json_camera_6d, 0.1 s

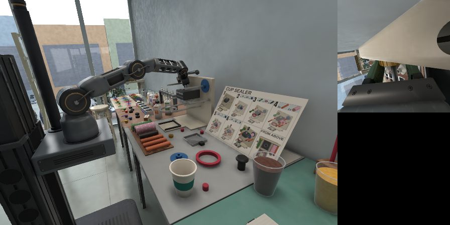R 121 -222 1195, 22 34 92, 34 85 -40, 52. Base. Camera 452, -7 -95 -32
{"arm": {"position": [0.121, -0.222, 1.195], "rotation": [0.916, -0.394, -0.069, 0.338, 0.854, -0.396], "gripper": 0.052}, "base": [0.000, 0.000, 0.000]}

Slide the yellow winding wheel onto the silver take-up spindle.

{"arm": {"position": [0.123, -0.223, 1.196], "rotation": [0.915, -0.396, -0.075, 0.337, 0.855, -0.394], "gripper": 0.051}, "base": [0.000, 0.000, 0.000]}
